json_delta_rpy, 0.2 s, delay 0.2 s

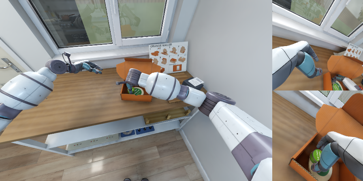R 695 47 57, 0 0 -100, 99 11 0, 72, tips 21 12 153, 30 104 155, 6 105 155. L 753 280 205, 8 -85 -52, -96 -20 19, 18, tips 21 -31 153, 23 -85 155, 8 -54 93. Base. Head 0 48. Camera 173 0 621, 67 0 -74, 0 -100 0

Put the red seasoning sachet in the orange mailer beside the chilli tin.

{"right": {"position": {"x": 0.1, "y": -0.6, "z": 12.9}}, "left": {"grip": 0.15}}
